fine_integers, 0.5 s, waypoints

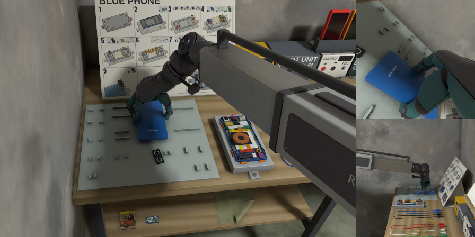R 567 -525 25, 2 -5 -100, 92 39 0, 74, tips 15 2 122, 24 90 123, 6 91 123, -8 28 69, -16 30 60. Base. Camera 356 107 588, 15 -74 -65, -97 -25 6
56696,-52490,2461,17040,25805,-450,7354,1497,213,12216,2368,9034,12261,623,9100,12303,-778,2844,6933,-1590,2951,5989,0,0,0

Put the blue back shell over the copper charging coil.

56708,-52486,3590,17043,25803,-452,5866,1698,1612,12217,2296,8209,12341,619,8544,12295,-770,2822,6411,-1624,3085,5759,5,-1,1
